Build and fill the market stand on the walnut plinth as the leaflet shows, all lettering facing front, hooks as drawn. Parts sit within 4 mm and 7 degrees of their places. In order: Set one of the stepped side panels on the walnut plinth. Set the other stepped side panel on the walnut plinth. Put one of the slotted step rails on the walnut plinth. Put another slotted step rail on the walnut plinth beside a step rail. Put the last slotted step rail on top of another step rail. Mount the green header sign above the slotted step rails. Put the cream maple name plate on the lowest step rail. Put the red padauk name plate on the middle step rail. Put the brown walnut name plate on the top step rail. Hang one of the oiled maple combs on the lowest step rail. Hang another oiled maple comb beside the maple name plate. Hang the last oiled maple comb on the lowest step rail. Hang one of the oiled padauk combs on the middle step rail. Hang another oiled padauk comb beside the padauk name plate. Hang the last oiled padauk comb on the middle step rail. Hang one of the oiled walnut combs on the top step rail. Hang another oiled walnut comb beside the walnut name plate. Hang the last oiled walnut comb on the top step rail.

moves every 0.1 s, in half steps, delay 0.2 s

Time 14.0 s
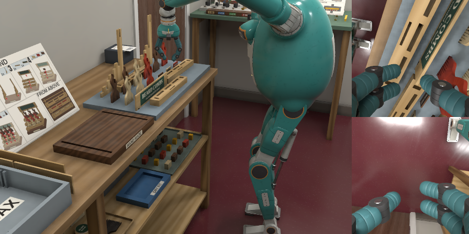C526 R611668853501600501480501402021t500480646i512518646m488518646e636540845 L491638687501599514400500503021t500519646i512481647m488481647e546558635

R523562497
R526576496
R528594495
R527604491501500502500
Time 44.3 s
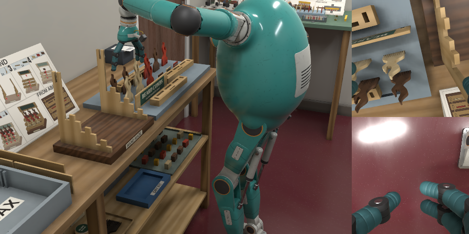C526 R632775775500600501446501416021t500480646i512518646m488518646e656649795 L455629644491599509430500428120t500569646i512432647m488433646e504575580

L543506569497536499500
L542506571497538499500
L542506569497538499500
L542504569497536499500e460474551
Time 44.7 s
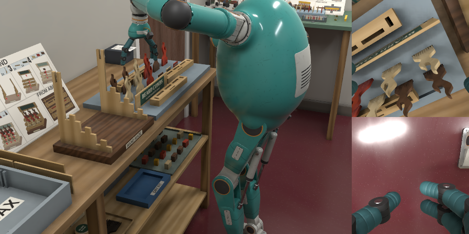C526 R632775775500600501446501416021t500480646i512518646m488518646e656649795 L465630659494599508413498451120t500570646i512432647m488432646e496572587

L543504569497536499500
L543504569497536499500
L543510569497536497500
L542512569496536500500
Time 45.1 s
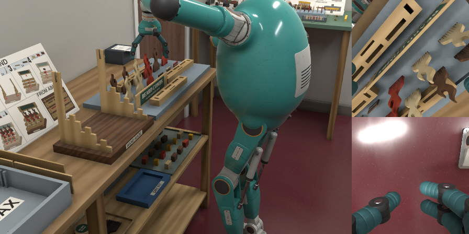C526 R632775775500600501446501416021t500480646i512518646m488518646e656649795 L474632675496600506403498477120t500570646i512432647m488432646e486566599

L542518569497538499500
L543528569497538499500
L543538569497536499500e465490594
L544544570497536499500e468494600
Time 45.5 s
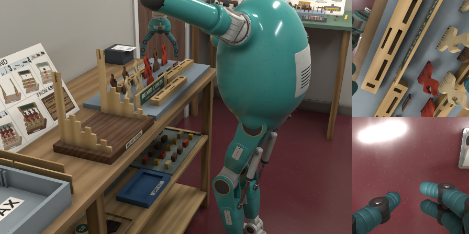C526 R632775775500600501446501416021t500480646i512518646m488518646e656649795 L484635690498600504400498505120t500570646i512432647m488432646e477563617

L543546567497534499500e472502596
L540544559497532499500
L529532544498524501500
L519524529500516500500
